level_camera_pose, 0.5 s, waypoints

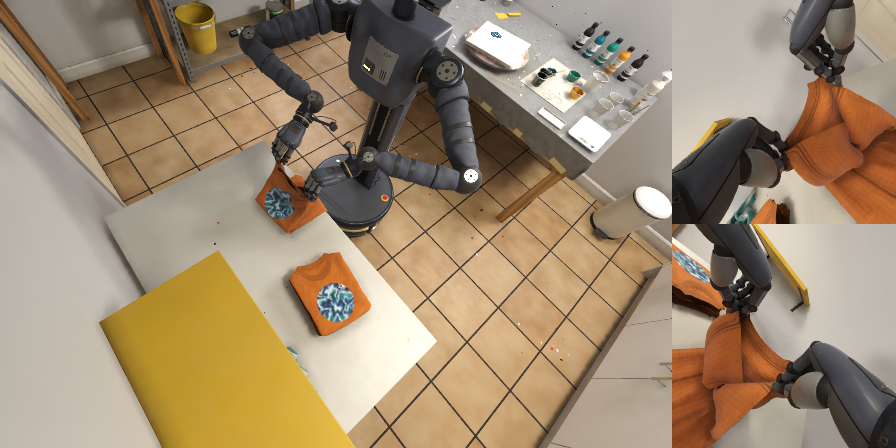R -68 863 671, -39 85 -35, -25 -47 -85, 0, tips 13 49 123, 22 47 124, 1 53 126, -13 47 122, -28 49 109. L 32 871 550, -39 85 -35, 87 46 15, 0, tips 15 -52 119, 22 -60 126, 2 -52 124, -12 -49 122, -28 -51 110. Base. Camera 1040, 12 89 45, 99 -13 0
R483716418461585465475453415000t500500500i500500500m500500500r500500500l500500500 L508718387461585465587546515000t500500500i500500500m500500500r500500500l500500500 B500500500

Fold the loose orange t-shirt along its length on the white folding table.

R491723423454579458480445419000t507533480i496482491m504486493 L514725392454579459583555511000t505479487i497525489m502509496r500499500
